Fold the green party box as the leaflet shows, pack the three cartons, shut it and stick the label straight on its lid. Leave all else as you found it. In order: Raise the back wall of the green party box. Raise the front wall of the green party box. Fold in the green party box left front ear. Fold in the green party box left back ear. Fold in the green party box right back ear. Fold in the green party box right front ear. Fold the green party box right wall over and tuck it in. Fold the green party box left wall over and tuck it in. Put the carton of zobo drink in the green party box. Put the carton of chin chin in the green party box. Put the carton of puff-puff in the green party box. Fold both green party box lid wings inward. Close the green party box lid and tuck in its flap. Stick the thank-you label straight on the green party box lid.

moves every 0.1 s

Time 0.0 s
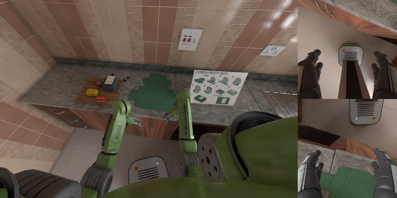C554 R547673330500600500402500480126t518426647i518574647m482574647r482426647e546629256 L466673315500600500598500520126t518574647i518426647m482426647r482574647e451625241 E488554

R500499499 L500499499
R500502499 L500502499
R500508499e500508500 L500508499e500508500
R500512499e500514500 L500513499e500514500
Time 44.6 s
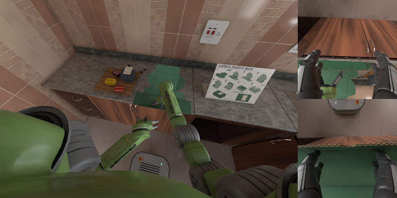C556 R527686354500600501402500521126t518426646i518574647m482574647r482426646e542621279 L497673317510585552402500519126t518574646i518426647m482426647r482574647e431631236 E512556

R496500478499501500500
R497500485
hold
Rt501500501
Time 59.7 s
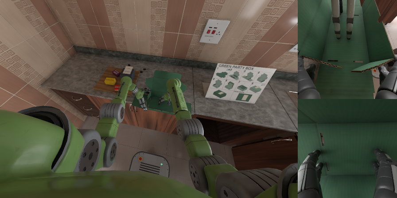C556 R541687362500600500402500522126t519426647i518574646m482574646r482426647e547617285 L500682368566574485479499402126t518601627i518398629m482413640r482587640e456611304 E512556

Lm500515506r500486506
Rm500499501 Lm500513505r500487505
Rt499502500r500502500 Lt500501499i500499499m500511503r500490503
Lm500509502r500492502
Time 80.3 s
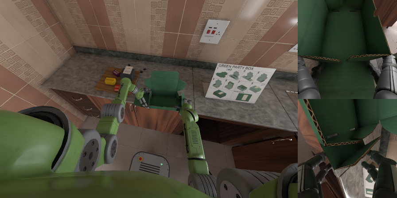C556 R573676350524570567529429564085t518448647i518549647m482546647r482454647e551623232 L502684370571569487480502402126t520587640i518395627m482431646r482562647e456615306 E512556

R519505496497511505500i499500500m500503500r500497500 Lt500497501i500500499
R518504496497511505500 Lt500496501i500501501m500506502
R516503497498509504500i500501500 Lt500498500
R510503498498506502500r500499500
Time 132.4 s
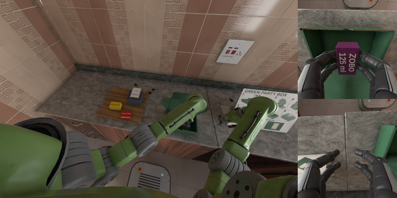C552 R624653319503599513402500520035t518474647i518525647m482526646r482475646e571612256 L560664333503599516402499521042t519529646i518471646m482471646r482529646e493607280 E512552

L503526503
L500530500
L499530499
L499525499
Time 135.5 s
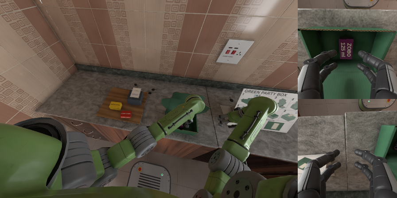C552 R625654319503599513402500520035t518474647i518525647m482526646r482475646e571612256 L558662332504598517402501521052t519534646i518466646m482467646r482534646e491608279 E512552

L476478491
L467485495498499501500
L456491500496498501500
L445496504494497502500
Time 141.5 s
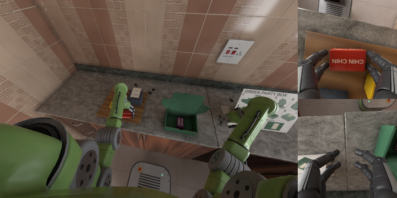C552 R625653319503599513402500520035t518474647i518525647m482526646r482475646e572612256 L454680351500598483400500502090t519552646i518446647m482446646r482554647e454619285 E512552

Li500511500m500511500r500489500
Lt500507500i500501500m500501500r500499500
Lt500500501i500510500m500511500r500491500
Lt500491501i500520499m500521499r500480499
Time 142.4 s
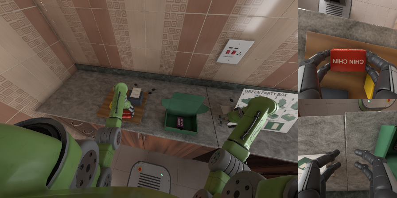C552 R625653319503599513402500520035t518474647i518525647m482526646r482475646e572612256 L454679351500598483400500502078t519549647i518455647m482455647r482549647e454619285 E512552

L500476499e500492502
L500460498
L505455498500498500500
L511463495499493500500
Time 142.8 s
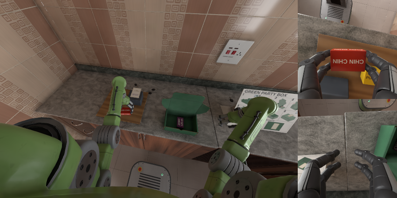C552 R625654319503599513402500520035t518474647i518525647m482526646r482475646e572612256 L455664351500599483400500500078t519549647i518455647m482455647r482549647e454613285 E512552

L522476492499484500500
L533485488499474500500e507491492
L543491484499467500500
L549493482500463499500
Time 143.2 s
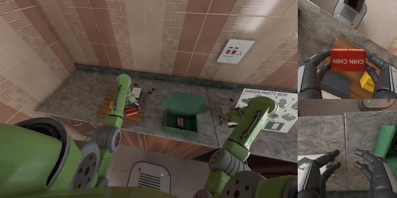C552 R625653319503599513402500520035t518474647i518525647m482526646r482475646e572612256 L470658346506599484407499463078t519549647i518455647m482455647r482549647e457607281 E512552

L552493481500461499500
L553494480499460499500
L553494481499461499500
L554495481500461499500
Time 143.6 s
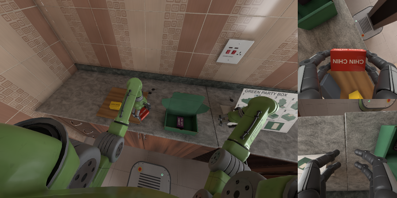C552 R625653319503599513402500520035t518474647i518525647m482526646r482475646e572612257 L492656339513599490440500420078t519549647i518455647m482455647r482549647e460609274 E512552

L555495482500462499500
L556496483499465499500
L559496485499475499500
L562497486500488499500
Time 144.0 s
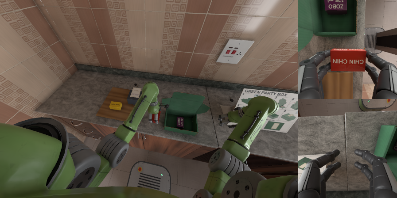C552 R625653319503599513402500520035t518474647i518525647m482526646r482475646e572612257 L515654333516599496478499402078t519549647i518455647m482455647r482549647e464610271 E512552

L565498488
L566499490
L566499490
L566498490
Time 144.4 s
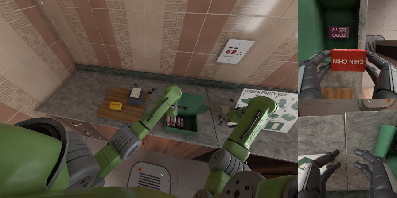C552 R625653319503599513402500520035t518474647i518525647m482526646r482475646e572612256 L542654329516599496479499402078t519549647i518455647m482455647r482549647e476607277 E512552

L565498490
L564499491
L556502494
L543505498
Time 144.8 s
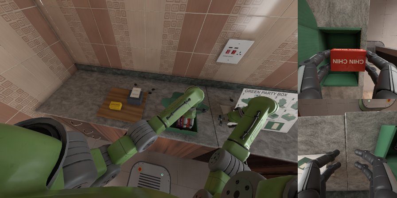C552 R625653319503599513402500520035t518474647i518525647m482526646r482475646e571612256 L566655326516599496479499402078t519549647i518455647m482455647r482549647e492603283 E512552

L530512504
L521518509
L514523510
L508524508
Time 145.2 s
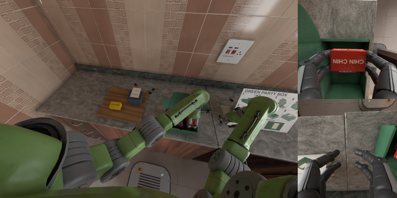C552 R624653319503599513402500520035t518474647i518525647m482526646r482475646e571612256 L575663329516599496479499402078t519549647i518455647m482455647r482549647e501602287 E512552

L503528504
L501531501
L499531500
L499526499
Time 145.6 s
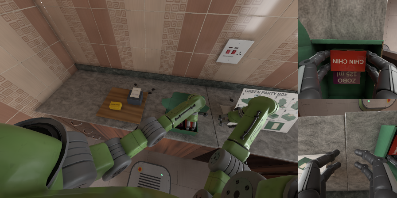C552 R624653319503599513402500520035t518474647i518525647m482526646r482475646e571612256 L576676330517599496478500402078t519549647i518455647m482455647r482549647e502606288 E512552

L498520499
L498515499
L499510500
hold
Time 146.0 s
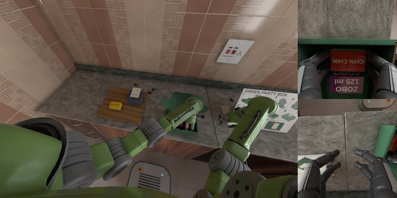C552 R624653319503599513402500520035t518474647i518525647m482526646r482475646e571612256 L576682330517598496478500402078t519549647i518455647m482455647r482549647e502609288 E512552

hold
L498499499500499500500
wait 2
Lt500493500i500512499m500513499r500485499
Lt500500501i500500501m500500501r500500501
Lt500501500i500499500m500499500r500501500
Lt500501500i500499500m500499500r500501500
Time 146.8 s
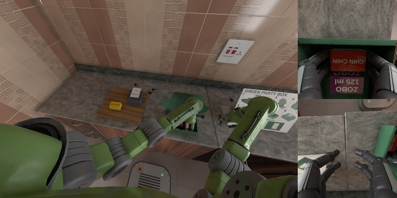C552 R624653319503599513402500520035t518474647i518525647m482526646r482475646e571612256 L576682330517598496479500402083t519551647i518452647m482453647r482551647e502609288 E512552

Lt500502500i500499500m500499500r500501500
Lt500502500i500498500m500498500r500502500
Lt500503500i500497500m500497500r500503500
Lt500501500i500498500m500498500r500502500
Li500497500m500497500r500500499
Lr500499500
L499490499t500499500
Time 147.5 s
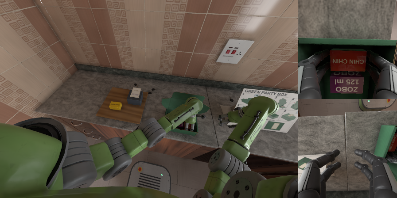C552 R624653319503599513402500520035t518474647i518525647m482526646r482475646e571612256 L576682330517598496479500402089t519554647i518448647m482449647r482553647e502609288 E512552

L499472499t500499499
L499460499
L497461498
L493466495
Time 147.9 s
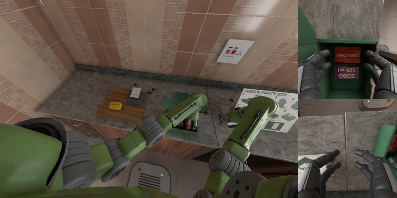C552 R624653319503599513402500520035t518474647i518525647m482526646r482475646e571612256 L575667330517598497479500402088t519553647i518448647m482448647r482553647e501604288 E512552

L489469491
L483473489500501500500
L478478490500502501500
L469484494500505501500
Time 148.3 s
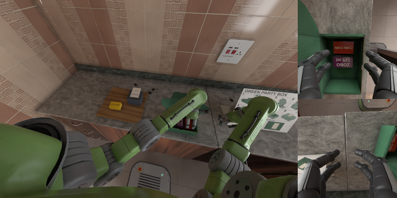C552 R624653319503599513402500520035t518474647i518525647m482526646r482475646e571612256 L569657327517598497478501403089t519553646i518448647m482448647r482553647e496602284 E512552

L461490498499510502500
L450495503499514502500
L440497507500518503500
L432499508501520503500
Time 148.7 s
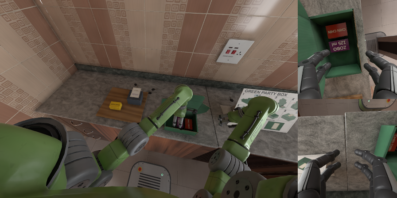C552 R625653319503599513402500520035t518474647i518525647m482526646r482475646e572611256 L548655328514599494458501409089t519553646i518448647m482448647r482553647e484604280 E512552

L430499508501520503500
L430499509500520503500
L431499509500520503500
L431499512501520503500
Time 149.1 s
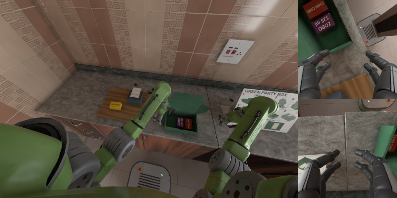C552 R625653319503599513402500520035t518474647i518525647m482526646r482475646e572612257 L520654332510599493434501425089t519553646i518448647m482448647r482553647e471606276 E512552

L432500515502520503500
L432500520502521503500
L434499524501521503500
L436499528501520503500
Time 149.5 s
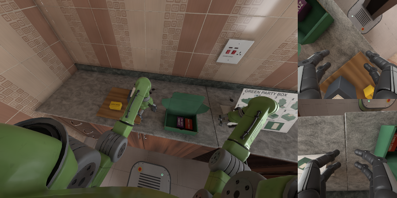C552 R625653319503599513402500520035t518474647i518525647m482526646r482475646e572612257 L493654341506600493415501447089t519553646i518448647m482448647r482553647e463609275 E512552

L436499529502520502500
L436500529503520502500
L436499529503520502500
L437499529503520502500
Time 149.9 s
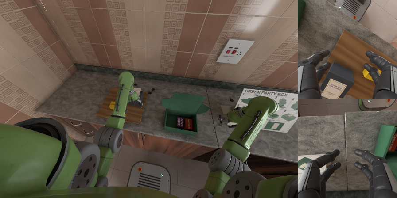C552 R625653319503599513402500520035t518474647i518525647m482526646r482475646e572612256 L468653353502600495404501472089t519553646i518448647m482448647r482553647e458610281 E512552

L436499529503520501500e484502524
L436499529503520501500e482497524
L436498529503520501500
L440500527503519501500
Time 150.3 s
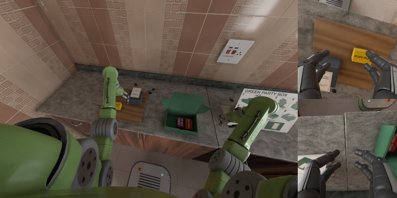C552 R625653319503599513402500520035t518474647i518525647m482526646r482475646e572611256 L443653365501600497400501500089t519553646i518448647m482448647r482553647e451610291 E512552

L448503523503517501500
L462510516503512501500
L479517508502506501500
L492517502
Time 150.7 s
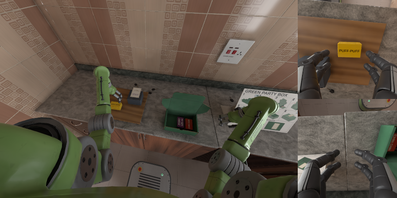C552 R625653319503599513402500520035t518474647i518525647m482526646r482475646e572611256 L430658371501600498401501514089t519553646i518448647m482448647r482553647e445612298 E512552

L498509500
hold
hold
hold
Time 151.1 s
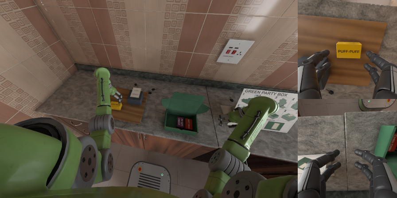C552 R625653319503599513402500520035t518474647i518525647m482526646r482475646e572611256 L429659372500600499401500514089t519553646i518448647m482448647r482553647e444614298 E512552

L498507498501499500500t500506500i500494500m500493500r500506500
L496515497t500508500i500491500m500491500r500508500
L496525497500499500500
L498529499
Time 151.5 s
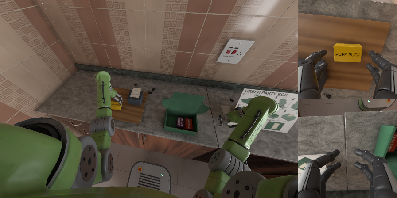C552 R625653319503599513402500520035t518474647i518525647m482526646r482475646e572611256 L428667371500600499401500513104t519560647i518440647m482440647r482560647e444617297 E512552

L500527499
L500519499
L500515499
L500513499
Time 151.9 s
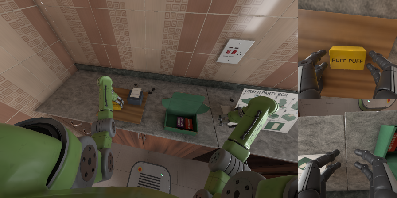C552 R625653319503599513402500520035t518474647i518525647m482526646r482475646e572611256 L428675371500600499401500513105t519560647i518439647m482440647r482560647e444621297 E512552

L500508498
hold
L500500499
hold
Lt500494500i500501499m500502499r500498499
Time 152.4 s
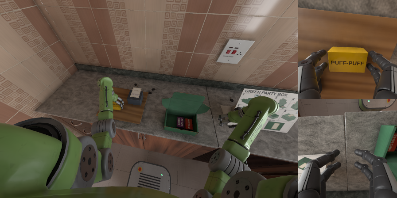C552 R625653319503599513402500520035t518474647i518525647m482526646r482475646e572611256 L428677371500600500401500513105t519560647i518439647m482440647r482560647e445622296 E512552

Lt500489500i500507499m500507499r500492499
Lt500487500i500511500m500511500r500488500
Li500512500m500512500r500487500
Lt500504501i500503501m500504501r500496501
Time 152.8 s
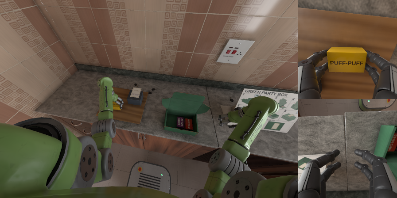C552 R625653319503599513402500520035t518474647i518525647m482526646r482475646e572611256 L428677371500600500401500513087t519550647i518447646m482448646r482550646e445622296 E512552

Lt500497501i500512501m500513501r500489501
Lt500489501i500522500m500522500r500479500
Lt500484499i500527498m500527498r500473498
L499498499r500473498
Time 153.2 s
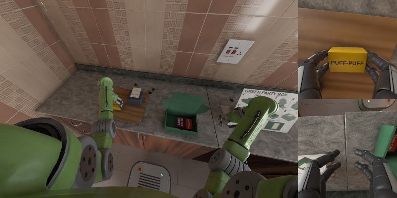C552 R625653319503599513402500520035t518474647i518525647m482526646r482475646e572611256 L428677371500600500401500513084t519550647i518451647m482451647r482550647e445622296 E512552

L499492499
L500483499i500524498
L500465499
L501451499
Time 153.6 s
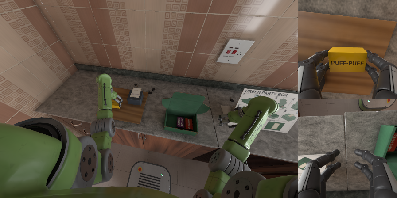C552 R625653319503599513402500520035t518474647i518525647m482526646r482475646e572611256 L428667371500600500401500513083t519550647i518451647m482451647r482550647e445620296 E512552

L504451497500499500500
L510462494500497500500
L519476490499491500500
L529486486499483500500
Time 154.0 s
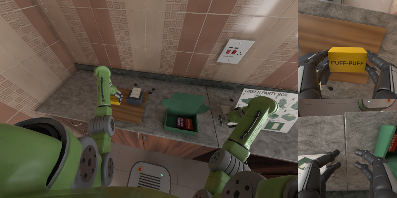C552 R625653319503599513402500520035t518474647i518525647m482526646r482475646e572611256 L434654369500600500400500504083t519550647i518451647m482451647r482550647e446612296 E512552

L544494478499475500500
L557498472500469500500e521498471
L564500468500466499500e521500470
L566500468500465499500e519504474
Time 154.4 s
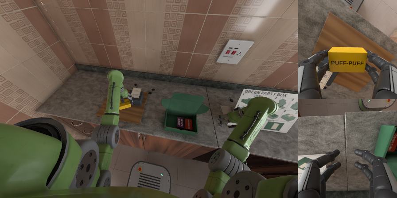C552 R625654319503599513402500520035t518474647i518525647m482526646r482475646e572612256 L457654358499600501408500462083t519550647i518451647m482451647r482550647e454612284 E512552

L566501468499465499500e517507479
L565501468499465499500e515507482
L565500469499465499500e514503484
L565501469499465499500e514501487
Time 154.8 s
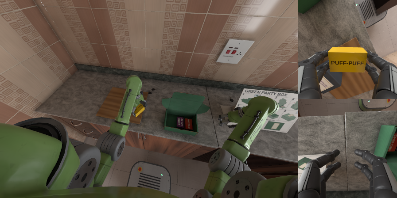C552 R625653319503599513402500520035t518474647i518525647m482526646r482475646e572612256 L483654346499600501437500422083t519550647i518451647m482451647r482550647e460613275 E512552

L566501469499465499500e514501492
L566501470499467499500e516500496
L567500475500473499500e520496502
L567500481500481499500e525493508
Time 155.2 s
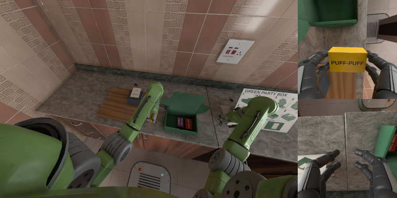C552 R625653319503599513402500520035t518474647i518525647m482526646r482475646e572612257 L510654335499600500474500403083t519550647i518451647m482451647r482550647e467613274 E512552

L567499487
L565500492500497498500
L556502497
L545505501
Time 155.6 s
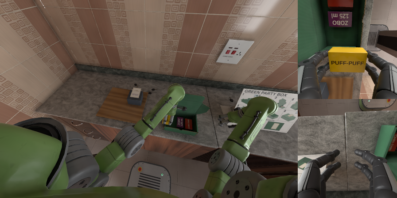C552 R625654319503599513402500520035t518474647i518525647m482526646r482475646e572612256 L535656332499600500479500402083t519550647i518451647m482451647r482550647e479610279 E512552

L534512506500500499500
L524518510
L516522509
L509523507
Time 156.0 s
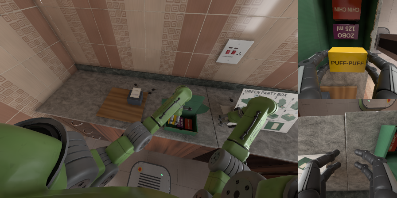C552 R625654319503599513402500520035t518474647i518525647m482526646r482475646e571612256 L544663336499600499479499402083t519550647i518451647m482451647r482550647e488610285 E512552

L504527504
L500530501
L499527499
L499522499
